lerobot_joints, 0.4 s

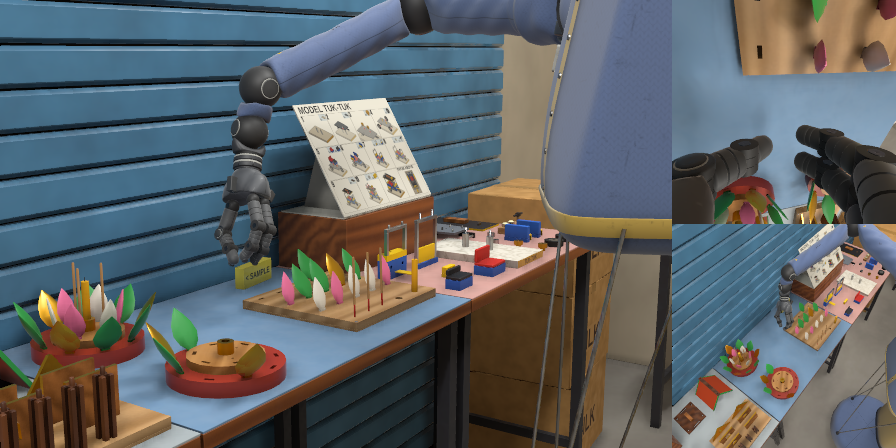R joints 100 56 -121 100 -49 20 -14, 743 -324 111, -3 43 -90, -87 44 23, 23, tips 0 -23 176, 15 21 178, -15 22 178. Torso joints 810. Base. Camera 274 1370 503, 16 -97 -19, -99 -16 -1
{"j1.pos": 99.7, "j2.pos": 56.0, "j3.pos": -121.2, "j4.pos": 99.9, "j5.pos": -49.5, "j6.pos": 20.5, "j7.pos": -14.4, "grip.pos": 15, "thumb_x.pos": 0.0, "thumb_y.pos": -23.3, "thumb_z.pos": 176.4, "index_x.pos": 15.2, "index_y.pos": 21.5, "index_z.pos": 177.5, "middle_x.pos": -15.2, "middle_y.pos": 22.0, "middle_z.pos": 177.7, "t1.pos": 810.2, "forward.pos": 0.0, "left.pos": 0.0, "turn_left.pos": 0.0}

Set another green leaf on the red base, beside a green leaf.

{"j1.pos": 101.4, "j2.pos": 60.9, "j3.pos": -123.0, "j4.pos": 96.2, "j5.pos": -58.0, "j6.pos": 21.3, "j7.pos": -25.5, "grip.pos": 15, "thumb_x.pos": 0.0, "thumb_y.pos": -23.1, "thumb_z.pos": 176.3, "index_x.pos": 15.2, "index_y.pos": 21.6, "index_z.pos": 177.5, "middle_x.pos": -15.2, "middle_y.pos": 22.2, "middle_z.pos": 177.6, "t1.pos": 812.9, "forward.pos": -0.1, "left.pos": -0.1, "turn_left.pos": 0.0}
